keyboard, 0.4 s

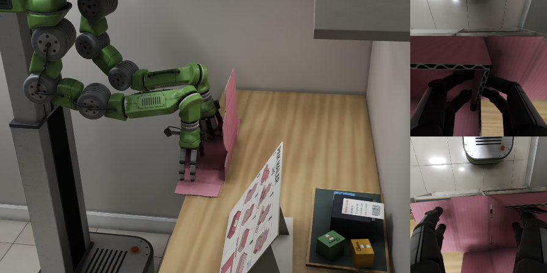R -73 1039 1693, 1 100 5, 21 -5 98, 126, tips 18 -74 147, 18 76 145, -18 74 147, -18 -74 147. L 13 1054 1934, 28 96 -6, 21 0 98, 0, tips 18 0 140, 18 -13 140, -18 -4 140, -18 10 143. Base. Camera 1931, -1 48 88, 100 3 0

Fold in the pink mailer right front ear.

R> a6 s69 e2 index 0 -2 2
